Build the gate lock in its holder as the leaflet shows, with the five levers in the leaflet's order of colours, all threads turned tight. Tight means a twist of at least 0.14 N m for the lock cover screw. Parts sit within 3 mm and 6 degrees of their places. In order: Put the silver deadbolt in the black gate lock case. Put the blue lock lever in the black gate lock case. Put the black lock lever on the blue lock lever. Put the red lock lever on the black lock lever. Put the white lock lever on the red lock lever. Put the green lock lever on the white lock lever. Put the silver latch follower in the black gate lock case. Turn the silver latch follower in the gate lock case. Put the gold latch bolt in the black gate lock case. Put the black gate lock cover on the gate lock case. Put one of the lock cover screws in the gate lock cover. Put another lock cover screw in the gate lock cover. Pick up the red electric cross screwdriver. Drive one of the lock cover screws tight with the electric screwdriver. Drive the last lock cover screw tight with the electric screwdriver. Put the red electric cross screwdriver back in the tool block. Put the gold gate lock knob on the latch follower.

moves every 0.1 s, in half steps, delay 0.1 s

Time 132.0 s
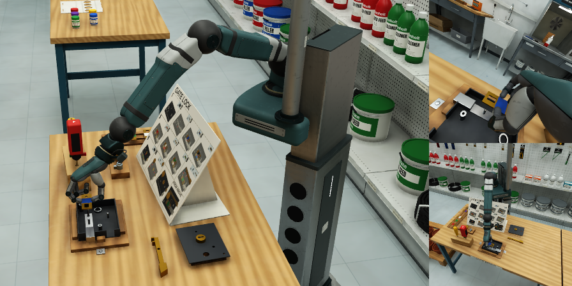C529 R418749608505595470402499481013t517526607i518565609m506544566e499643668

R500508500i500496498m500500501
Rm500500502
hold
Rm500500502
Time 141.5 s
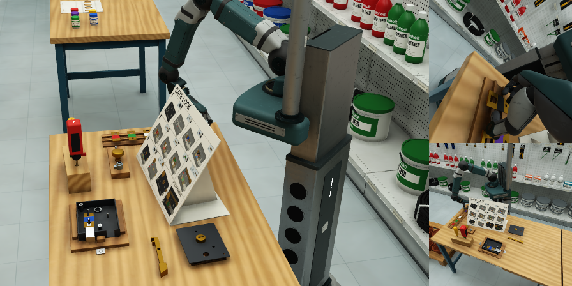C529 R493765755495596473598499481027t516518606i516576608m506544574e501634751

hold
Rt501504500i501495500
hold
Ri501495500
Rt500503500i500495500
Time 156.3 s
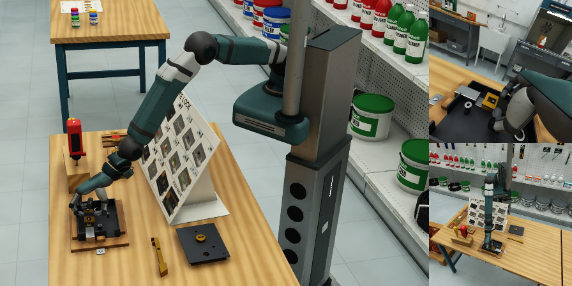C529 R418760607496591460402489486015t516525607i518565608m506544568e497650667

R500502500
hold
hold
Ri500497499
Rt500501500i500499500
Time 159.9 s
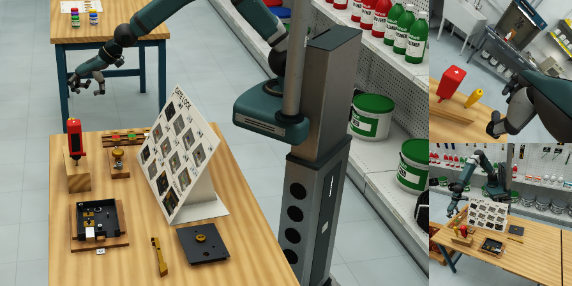C529 R406703698492600496400492498026t516519607i516575608m506544574e513606707

R525554620513506495500
R527572610513504495500
R526586597511504495500
R526598587509504496500
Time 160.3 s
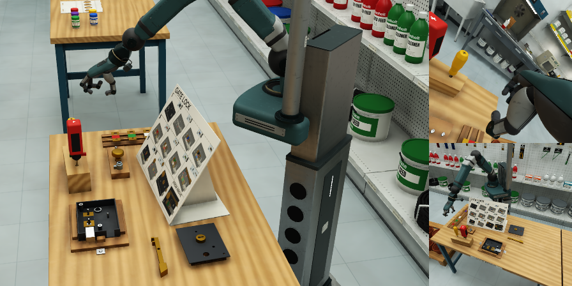C529 R411716721495600506400495501026t516519607i516575608m506544574e511608715

R527602580509504496500
R529602573508502494500
R528596566507502495500
R522572551506502498500
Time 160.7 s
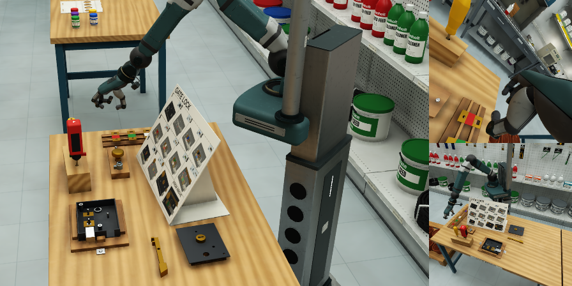C529 R417738737500599512400499503026t516519607i516575608m506544574e503616723

R515546535504502498500
R507522517
hold
R501500502
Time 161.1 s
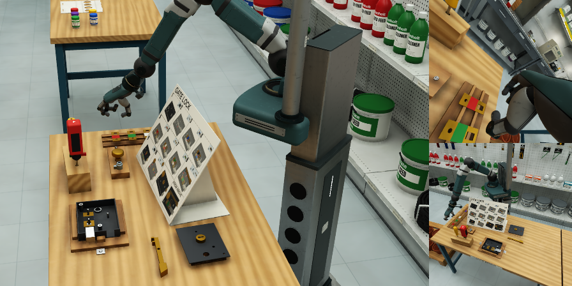C529 R420746743501599514400500505026t516519607i516575608m506544574e499622727

hold
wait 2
R499512494t500501500i500498500
R501528487500498500500t500503499i501496499m500500497
R501548476500496500500t500501500i500499500m499500500
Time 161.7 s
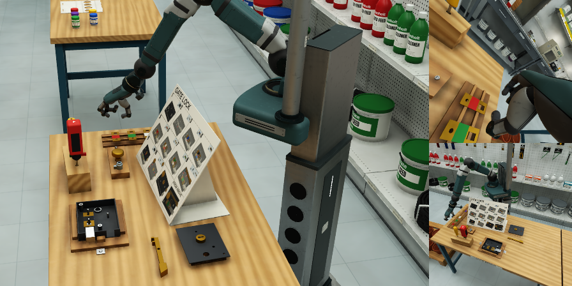C529 R420748743501599514400500504025t516519607i516574608m506544574e499623727

R502562469501494502500i500501500m500500501
R502562475t500499500
R501552487500498500500
R499536494
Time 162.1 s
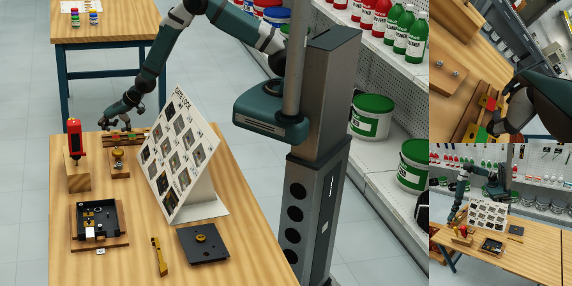C529 R420760738500599514400500501024t516520606i516574607m506544574e493630726

R499524498
R502514499
hold
R500500500
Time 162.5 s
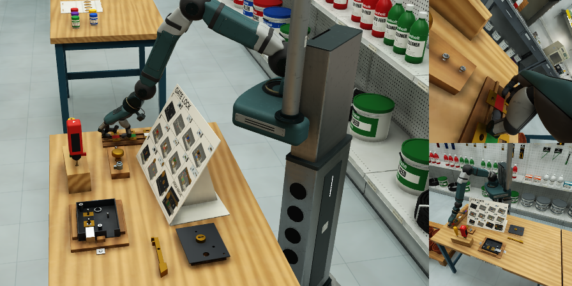C529 R420765737500599514400500501024t516520606i516574607m506544574e491635726

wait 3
Rt501504500i501495500
hold
hold
Rt500503500i500495500
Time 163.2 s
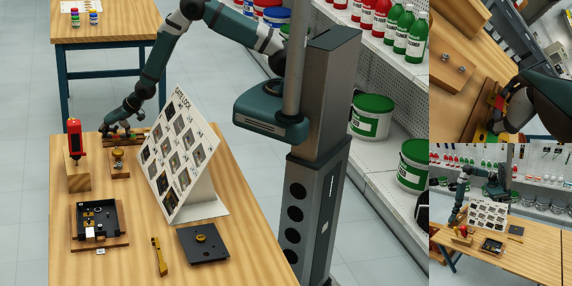C529 R420765737500599514400500501019t517523606i517570607m506544574e491635726

Ri500495500
Rt500502500
Rt500502500i500495500
Rt500501500i500500501
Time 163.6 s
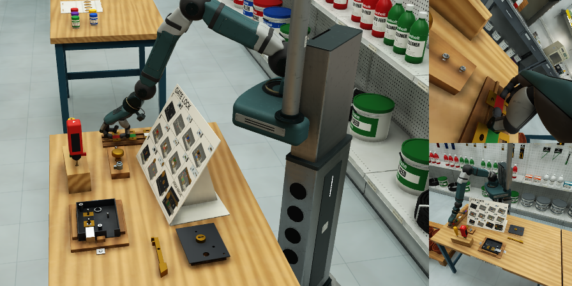C529 R420765737500599514400500501015t517525606i517566608m506544574e491635726

Rt500501499i500498499m500500499
Rt500502499i500497498m500500497
hold
Rt501503499i501496498m500500497
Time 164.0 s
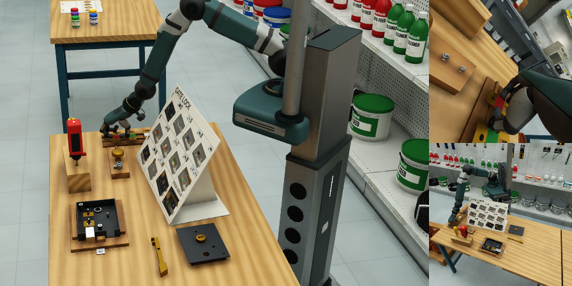C529 R420765737500599514400500501013t517526606i517565608m507544573e491635726

Rt500503499m500500497
Rm500500497
Rm500500497
R500498500m500500497
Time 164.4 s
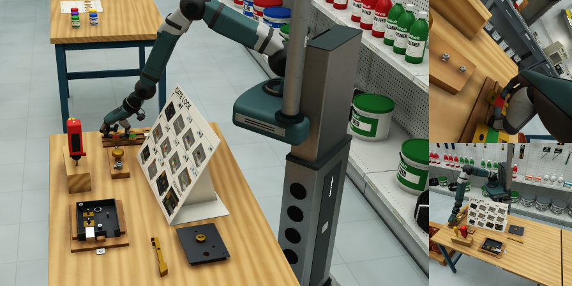C529 R420765737500599514400500501013t518527606i518565608m507544569e491635726

R500496500
R500492500m500500497
R500488500
R500488500
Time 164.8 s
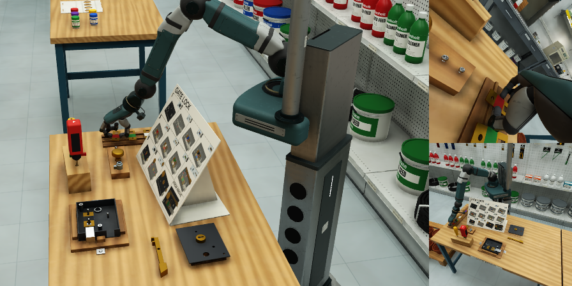C529 R420764737500599514400500501013t518527607i518565608m507544566e491634726

R500490500
R500492500
hold
hold
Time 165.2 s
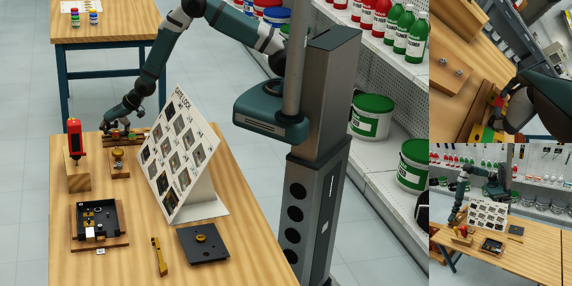C529 R420762737500599514400500501013t518527607i518565608m507544565e492633726

hold
R502486504
R506474515500502500500
R521476550500510500500
R536488585500518500500
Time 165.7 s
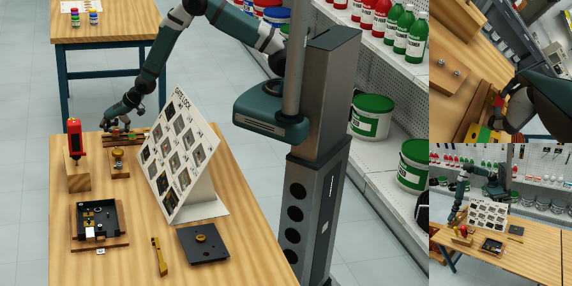C529 R421758740500599514400500502013t518527607i518565608m507544565e494629728

R550498602500522500500
R556500606500522500500
R564502605500524500500
R570502598500522500500
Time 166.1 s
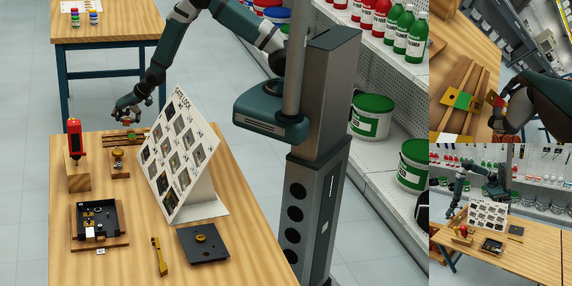C529 R430758758502599514401500516013t518527607i518565608m507544565e498628736

R584502564501518497500
R596502520501512497500
R586502461502500499500
R568500419500490500500
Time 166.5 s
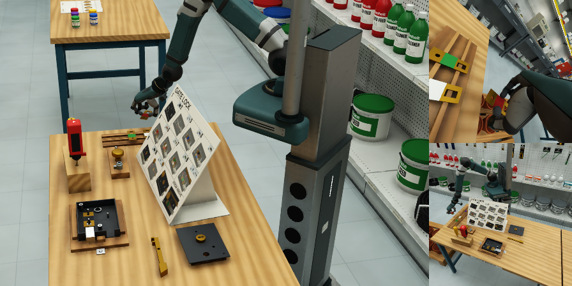C529 R447758770504599513404500529013t518527607i518565608m507544565e504624743

R558500401499484498500
R554502407499484498500
R540518435500488500500
R519532464500494500500
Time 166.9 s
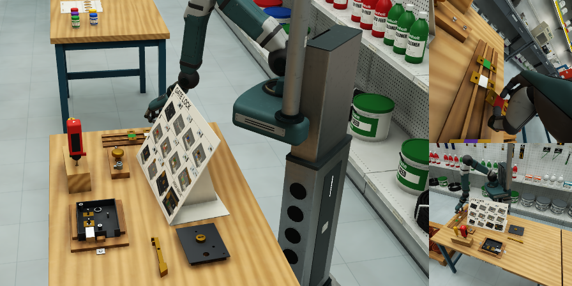C529 R461759752503599514402500520013t518527607i518565608m507544565e504619736

R506532484
R501520493
R501508497
R500502500500500500500
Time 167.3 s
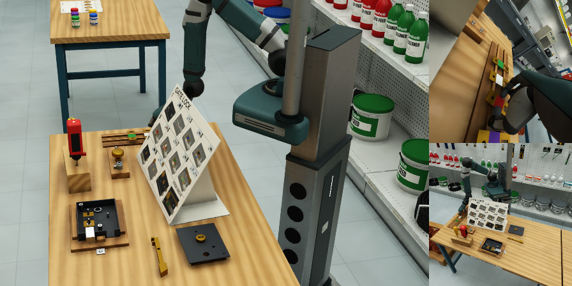C529 R463764748503599514401500517013t518527607i518565608m507544565e501624736

R498500501
hold
Rt499501499i500496499
Ri500499500
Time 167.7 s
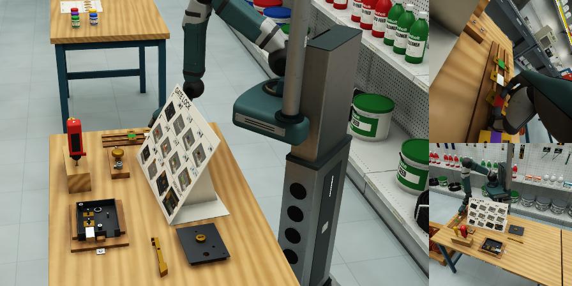C529 R463765747503599514401500517013t518527607i518565608m507544565e500624736

Rt500499500i500501500
Rt500496501i500503500
Rt500494501i500506500
Rt499494500i499507500m500500504
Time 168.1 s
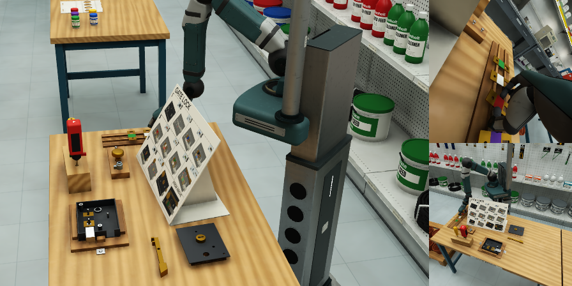C529 R463765747503599514401500517016t517525607i517567608m507544565e500624736

Rt499497499m500500506
Rm500499507
Rm500500506
hold
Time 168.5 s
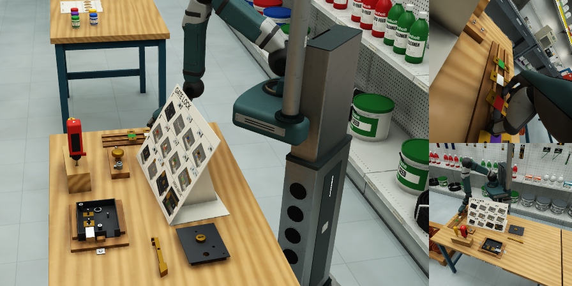C529 R463765747503599514401500517022t516521606i517573608m507543571e500624736

hold
R501484502t500498500i500502499
R503470507500502500500
R514470538500510500500i500501500
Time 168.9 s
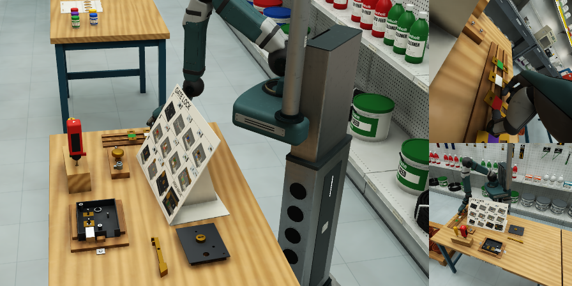C529 R463762748502599514401500517024t517520606i517574607m507544574e501623736

R523476569497522499500
R525484574481544495500
R523490560464562492500
R513490531455570491500
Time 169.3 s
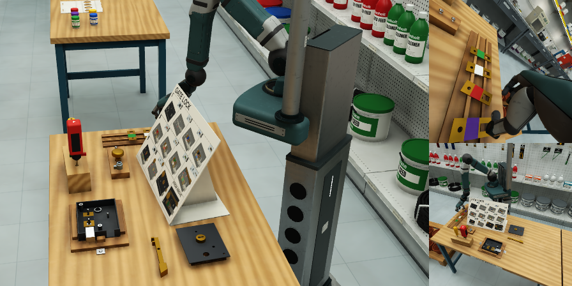C529 R468758760508600498411508545025t517519606i517575608m507544574e509617742

R502488506452572490500
R497488493455572487500
R495488489458574483500
R497490488461576480500
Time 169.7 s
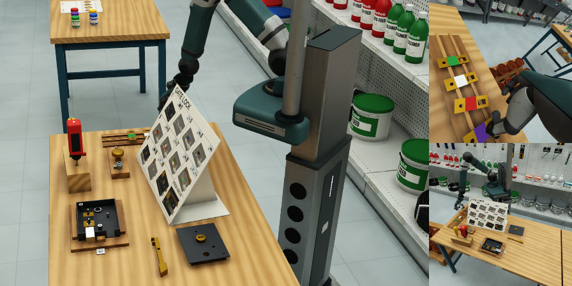C529 R468755758505592461447535577025t517519606i517575608m507544574e512615742

R497490488465576478500
R496490486470576476500
R496488486476576473500
R496488486481576471500
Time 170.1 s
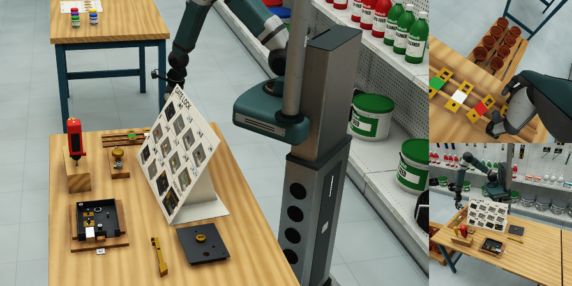C529 R467753755494582443495557582025t517519606i517575608m507544574e511615742

R495488487485576470500
R494488485490574465500
R494488485495572463500
R496490485501570461500
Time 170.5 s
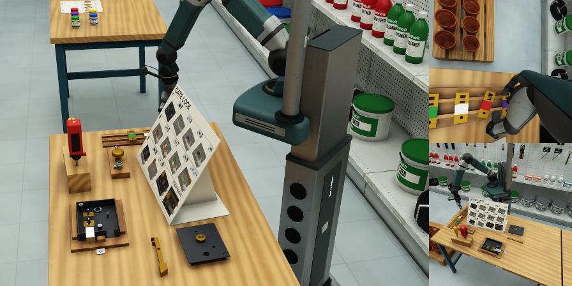C529 R465750752481580443551558564025t517519606i517575608m507544574e509617740

R496490485506568458500
R494488485510566457500
R494488485516564456500
R494490485522562454500
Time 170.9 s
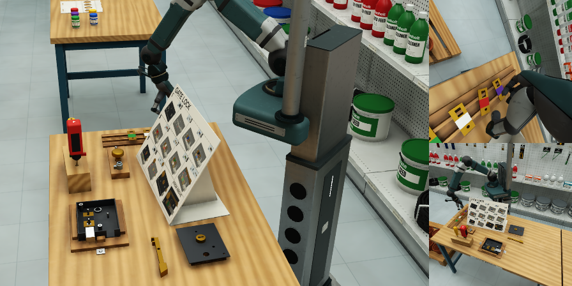C529 R464748749481588457589534530025t517519606i517575608m507544574e503622738

R495490487524556455500
R496494491522542465500
R498496496516528476500
R499498498508514488500
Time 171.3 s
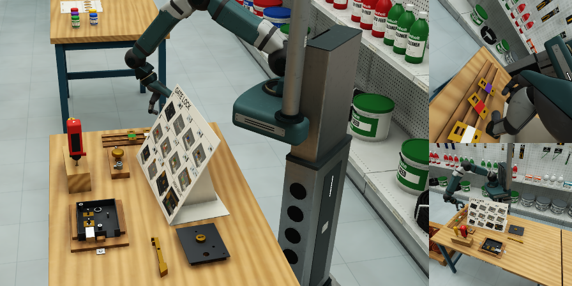C529 R463746747496597477600504498025t517519606i517575608m507544574e497630736

hold
hold
hold
R501512502500502500500t500501500i500498500
R501528502502502499500t500504500i500496499m500500498
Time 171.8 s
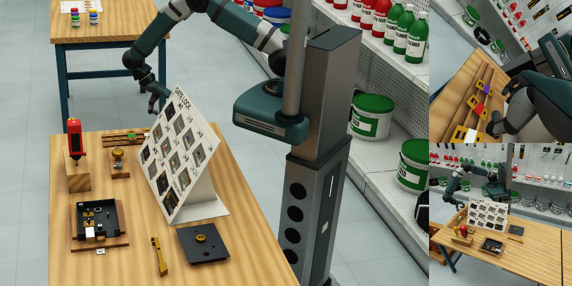C529 R463746747498598479600500494025t517519606i517575608m507544574e495632736

R502550504504504498500t500501500i500499500m499500500
R502564504504506500500m500500501
R501562502504504500500
R501550502m500500501
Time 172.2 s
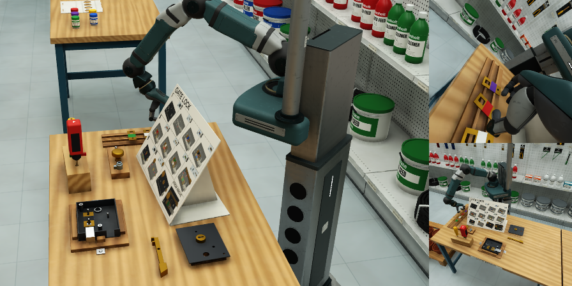C529 R464756748499598481600500491023t516521606i517573607m506544573e492638737

R500536500
R500526500
hold
R500504500
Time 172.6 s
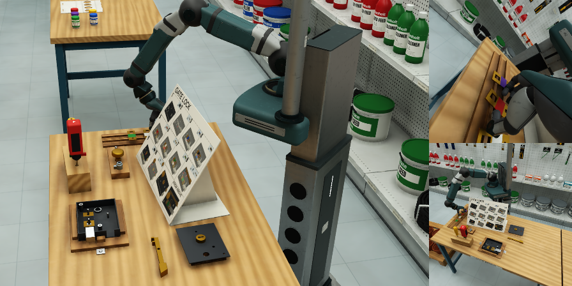C529 R464764748498598482599500490023t516520606i517573608m506544574e490644738

hold
hold
Rt501505500i501495500
hold
Ri500495500
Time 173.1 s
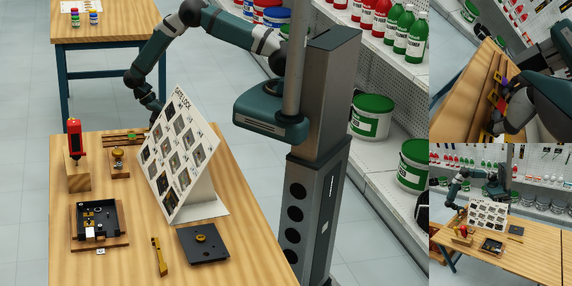C529 R464765748498598482599500490019t517523606i517570608m506544574e490645738

Rt500503500i500495500
Ri500495500
Rt500502500i501495500
Rt501503500i501495500
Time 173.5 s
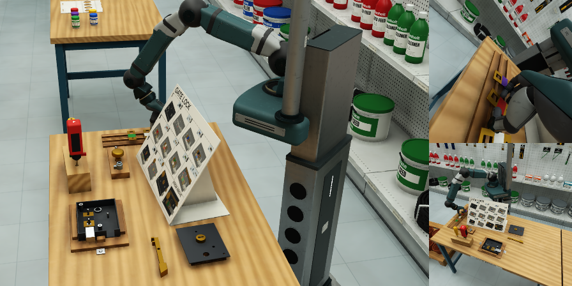C529 R464765748498598482599500490014t517526606i517565608m506544574e490645738

Rt500499500i500499500
Rt500502499i500497498m500500498
Rm500500497
Rt500504499i501496498m500500497
Rm500500497
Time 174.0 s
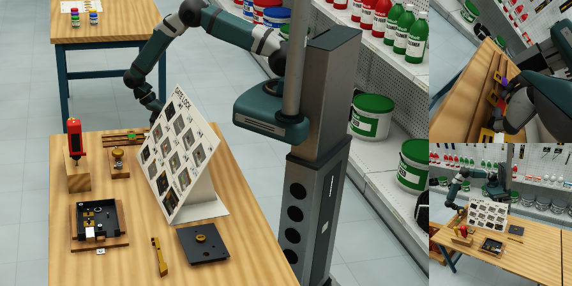C529 R464765748498598482599500490013t517526606i517565608m506544573e490645738

Rm500500497
Rm500500497
hold
Rm500500497
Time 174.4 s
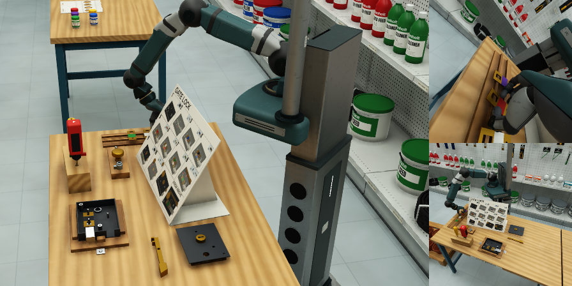C529 R464765748498598482599500490012t517527607i518565608m506544568e490645738

R501498502
R501494502
R500490500m500501498
R500488500
R500488500
